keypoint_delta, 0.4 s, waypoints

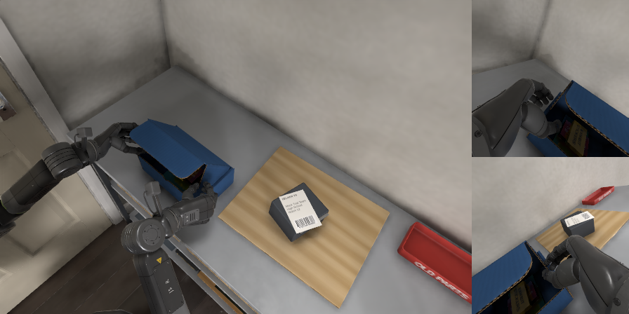R -60 723 413, 2 52 85, 100 0 -2, 5, tips 15 33 124, 21 55 126, 4 52 124, -12 48 122, -27 51 109. L -239 723 559, 85 51 14, 16 0 -99, 44, tips 15 -18 124, 21 -78 125, 4 -75 125, -12 -75 121, -28 -77 110. Base. Camera 856, 3 81 58, 100 -4 0

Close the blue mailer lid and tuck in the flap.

R499501501505500499494500499t499504498i500494498m500500500r500500500l500501500 L460471500493508500497507492t500500499i500502500m500500500r500500500l500500500 B500500500
